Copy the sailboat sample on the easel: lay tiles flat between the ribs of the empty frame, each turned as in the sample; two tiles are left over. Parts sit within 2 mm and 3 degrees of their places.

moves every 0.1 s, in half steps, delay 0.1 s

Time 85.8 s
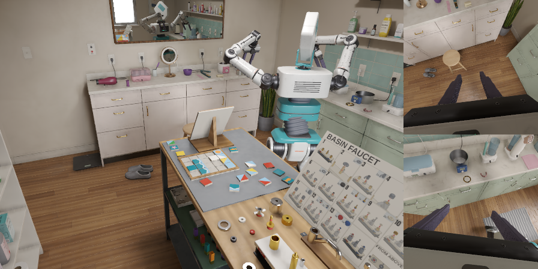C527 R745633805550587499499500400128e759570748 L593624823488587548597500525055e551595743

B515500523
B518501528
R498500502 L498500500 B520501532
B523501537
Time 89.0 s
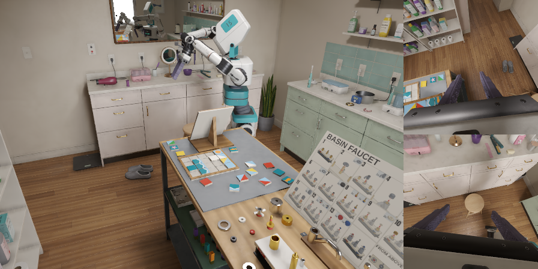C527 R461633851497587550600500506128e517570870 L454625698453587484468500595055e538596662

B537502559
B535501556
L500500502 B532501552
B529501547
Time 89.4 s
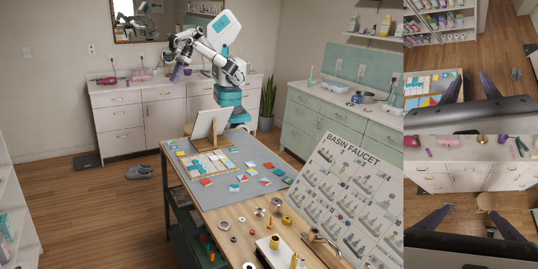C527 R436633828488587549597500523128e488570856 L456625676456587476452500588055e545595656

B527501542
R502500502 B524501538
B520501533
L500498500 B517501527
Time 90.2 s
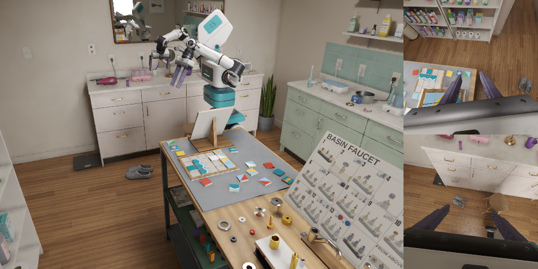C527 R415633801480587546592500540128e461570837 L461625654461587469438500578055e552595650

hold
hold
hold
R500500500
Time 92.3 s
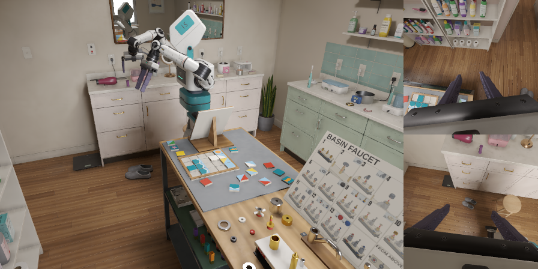C527 R362633781481587546593500538128e408570816 L404625633460587470439500580055e495595627

B569500495
B570500495
B570500496
B570500496
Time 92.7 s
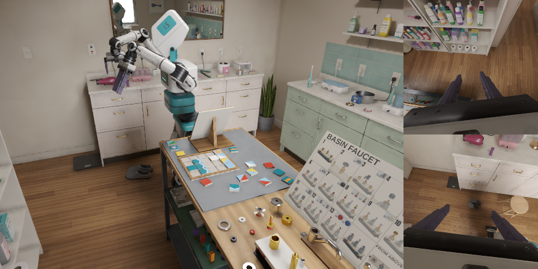C527 R333633771482587546593500537128e380570806 L373625623460587470440500580055e464595615

B568499496
B566499496
B563500496
B560500496
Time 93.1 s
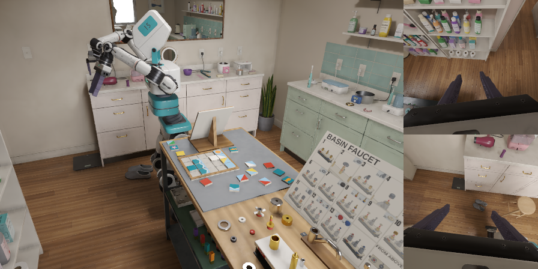C527 R305633762482587547593500535128e353570796 L344625613460587471441500581055e434595604

B556500496
B552500497
B547500497
B542500497
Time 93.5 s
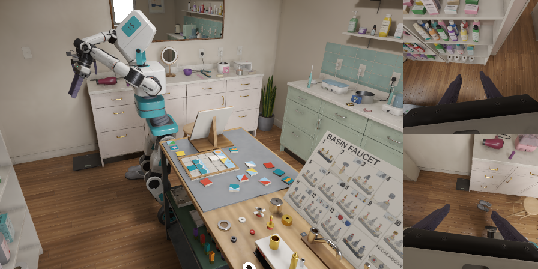C527 R283633754483587547594500534128e332570788 L320625606459587471442500582055e411595596

B536500498
B529500498
B522500498
B516500499
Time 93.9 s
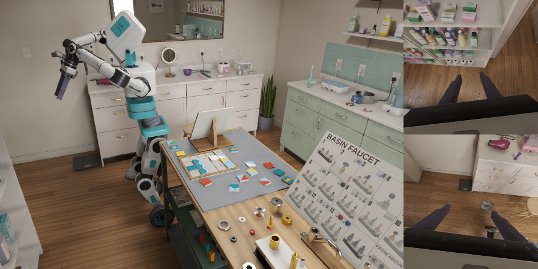C527 R271633751483587547594500534128e319570784 L307625601459587472443500582055e397595591

B510500500
hold
B503500505
B506500512
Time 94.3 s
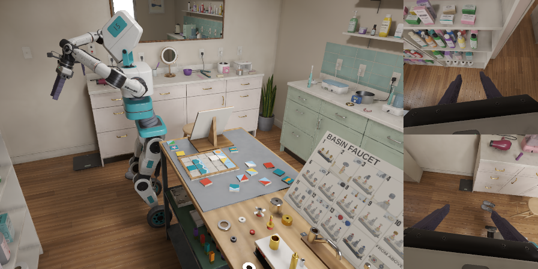C527 R268633749483587547594500534128e316570783 L305625600459587471442500582055e395595590

B510500520
B514500528
R498500498 L500502498 B518500535
L502500498 B521501542
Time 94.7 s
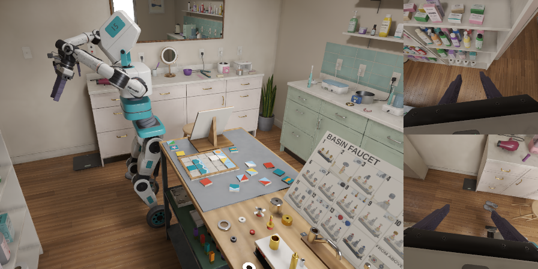C527 R261633736479587545591500542128e306570774 L310625591462587468436500577055e401595588

B525501548
B528501554
R500502498 B530502559
B532502564
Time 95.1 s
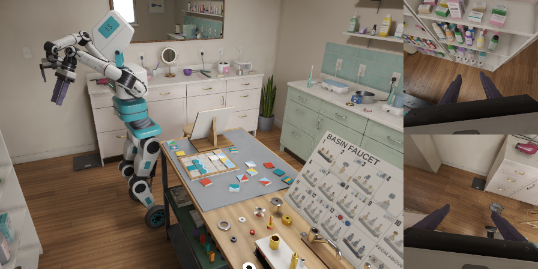C527 R249633708472587541583500556128e287570753 L321625573467587462424500565055e411595585

L502500498 B534502569
R500500498 B536503573
B538503576
L502502498 B539503578
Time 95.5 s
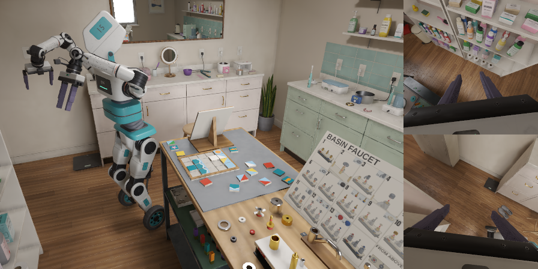C527 R241633668463587534568500573128e268570720 L342624553477587456412500547055e427595585

B540503580
B540503581
B541503581
B540503580
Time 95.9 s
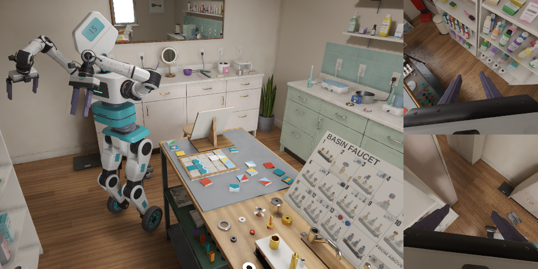C527 R242633623456587524548500588128e256570680 L369625536488587451403500523055e444596588

B540503579
B539502577
B537502575
B535503571
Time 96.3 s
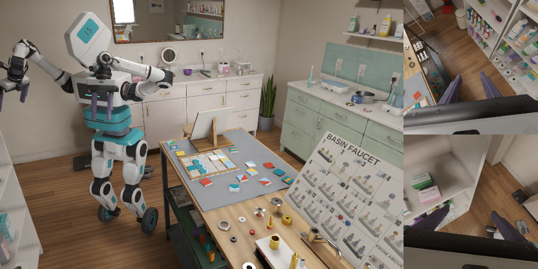C527 R255633580452587513525500597128e254570639 L398625527500587450400500499055e458596596

B534503567
B532502563
L498500500 B529501558
B525501552
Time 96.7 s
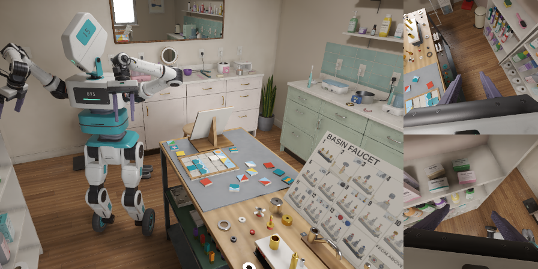C527 R272633549450586503505500600128e260570606 L424625524510587451402500479055e468596604

B522501545
R500498502 B520501539
B516500532
R498500500 B512500525
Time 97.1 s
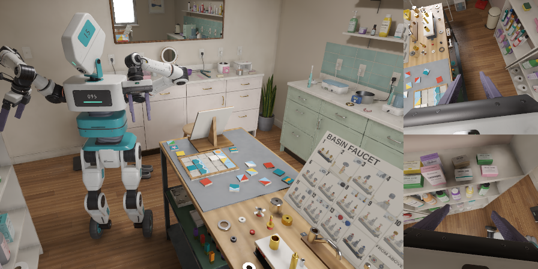C527 R286633531450586497493500600128e267570587 L440625526516587453405500467055e474596610

L498498502 B509500517
R498500504 L498498500 B505500510
L498500498
hold
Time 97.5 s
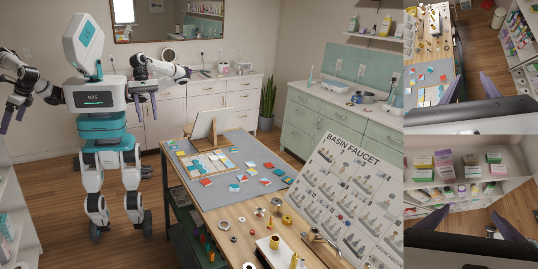C527 R290633527450587495489500599128e269570581 L444625526518587454407500464055e475595612

hold
hold
R500500498
hold
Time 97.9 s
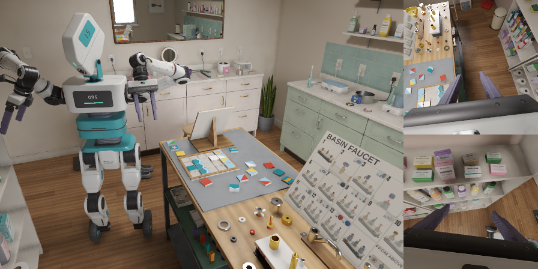C527 R290633527450587495489500599128e269570582 L443625527518587454407500464055e475595612

hold
hold
B503500502
B509500505
B516500509
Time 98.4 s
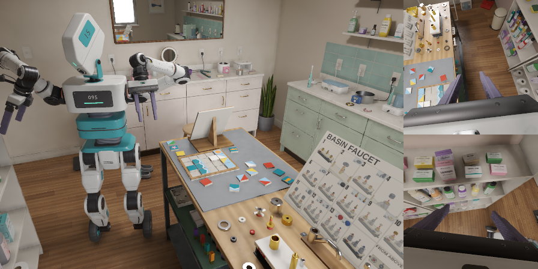C527 R291633525450587494489500599128e269570579 L444624526518587453407500463055e476595611

B523500514
B530501519
B537501522
L502502498 B543501526
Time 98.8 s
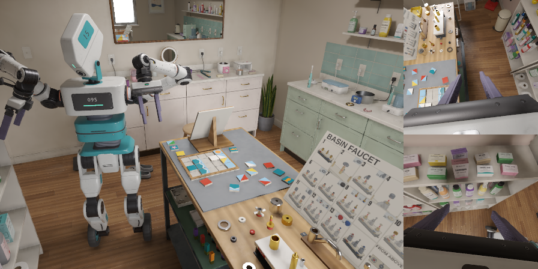C527 R299633509451587491483500599128e275570562 L452624519521587454409500458055e479595605

B548501529
R502500498 B553501532
B557502535
B561502537
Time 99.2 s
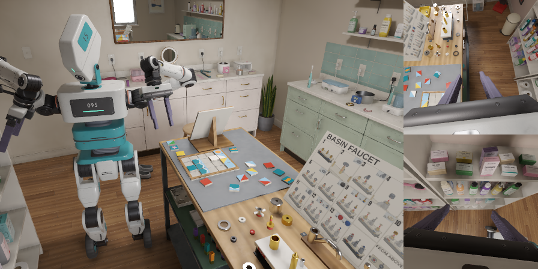C527 R317633482452587487474500596128e287570532 L468624506525587457414500450055e486595595

L502502500 B564503539
B567503541
L502500500 B568503542
B569502542
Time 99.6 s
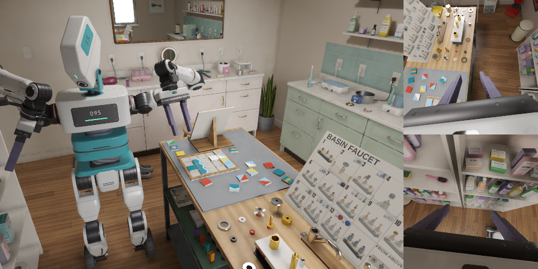C527 R343633449454587481462500592128e307570496 L490625493530587460421500439055e496595584

B570502542
B570503542
B568503542
R502500500 B566503541
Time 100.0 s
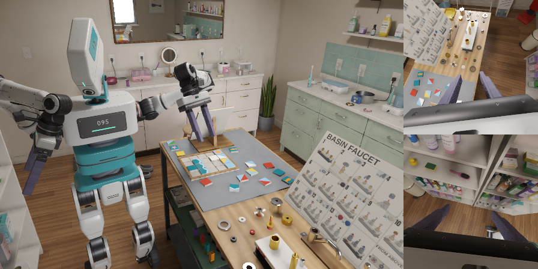C527 R374633419457587475450500587128e332570461 L514625482535587465429500429055e508595573

B563502539
B560502536
B556502534
B552502531
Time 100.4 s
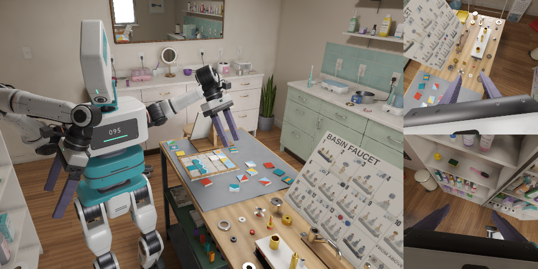C527 R404633397460587470440500580128e358570433 L536625475539587469438500422055e520595565

B546501528
B540501525
B534500521
B528500517
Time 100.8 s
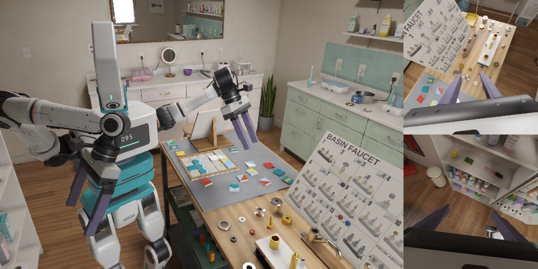C527 R426633383462587467434500575128e377570416 L552625472541587472444500417055e528595560

R496500502 L498500500 B522500513
B514500509
L498498500 B507500504
R498498502 B502500503
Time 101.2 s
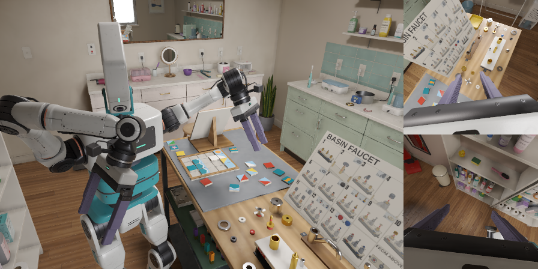C527 R434633379463587466432500573128e384570410 L557625471542587474447500415055e532595558

B500500506
B499500512
B500500518
B501500525
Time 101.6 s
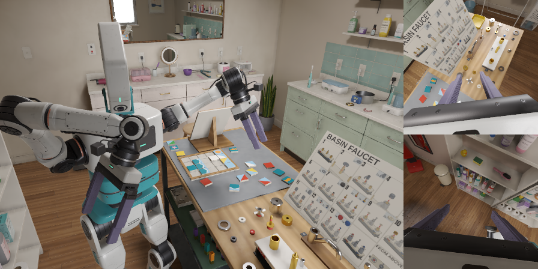C527 R438633380465587465429500571128e388570409 L558625476543587475450500413055e530595562

R502500500 L500500502 B501500531
B500500536
L500500502 B500500541
L500500502 B500500546
